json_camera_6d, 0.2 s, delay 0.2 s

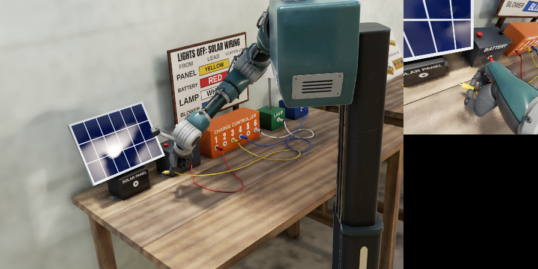R -108 141 1544, -28 91 31, 6 -30 95, 0, tips 18 37 106, 18 58 108, 6 45 63, -10 43 56, -22 42 51. Base. Camera 770, -8 -92 -37
{"arm": {"position": [-0.108, 0.141, 1.544], "rotation": [-0.959, -0.280, -0.030, 0.059, -0.302, 0.951], "gripper": 0.000, "thumb": [0.018, 0.037, 0.106], "index": [0.018, 0.058, 0.108], "middle": [0.006, 0.045, 0.063], "ring": [-0.010, 0.043, 0.056], "little": [-0.022, 0.042, 0.051]}, "base": [0.000, 0.000, 0.000]}

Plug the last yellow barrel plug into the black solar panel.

{"arm": {"position": [-0.139, 0.164, 1.522], "rotation": [-0.835, -0.439, 0.332, 0.469, -0.250, 0.847], "gripper": 0.000, "thumb": [0.019, 0.039, 0.105], "index": [0.019, 0.054, 0.106], "middle": [0.006, 0.045, 0.063], "ring": [-0.010, 0.043, 0.057], "little": [-0.021, 0.042, 0.050]}, "base": [0.000, 0.000, 0.000]}
